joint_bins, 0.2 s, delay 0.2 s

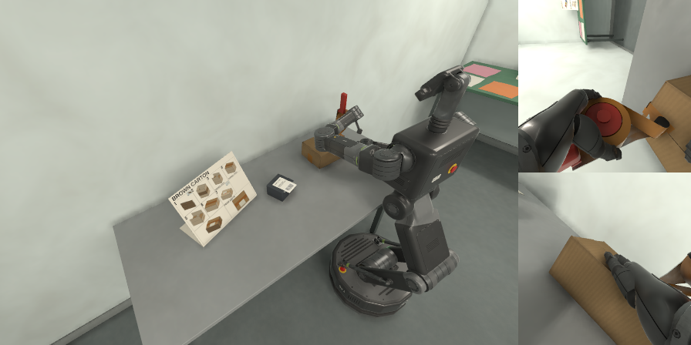R joints 22 20 -47 102 -5 -47 40, 500 -21 849, 39 17 -90, 85 32 43, 29, tips 55 104 74, 27 143 97, 4 153 102, -18 145 97, -40 123 85. L joints 80 5 -87 82 37 -46 -15, 568 -154 1024, 77 4 -63, -1 100 5, 96, tips 15 6 124, 20 -113 120, 3 -111 123, -14 -108 122, -28 -105 102. Torso joints 348. Base. Camera -394 950 1876, 67 -32 -67, -50 -86 -8

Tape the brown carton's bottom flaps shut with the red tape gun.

128 128 128 128 128 128 128 67 128 128 128 128 128 128 128 128 128 128 128 128 128 128 128 127 133 129 132 127 130 128 232 128 128 128 128 128 128 128 128 128 128 128 128 128 128 128 128 128 128 128
